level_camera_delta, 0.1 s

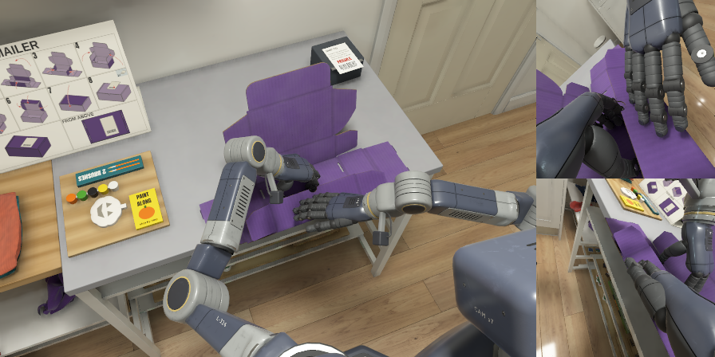R 139 898 442, -6 99 -10, -91 -2 41, 29, tips 56 104 75, 27 143 96, 4 153 102, -20 147 95, -40 123 85. L 51 898 557, 0 100 2, -94 1 -35, 58, tips 12 -10 124, 20 -83 125, 4 -83 125, -13 -84 122, -28 -86 109. Base. Camera 1715, -2 83 56, 100 2 0

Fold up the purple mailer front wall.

R503508504496503496499t500500500m500500500r494490510l500501499 L499513498498500500499t503499501i500500500m500500500r500500500l500501499 B500500500
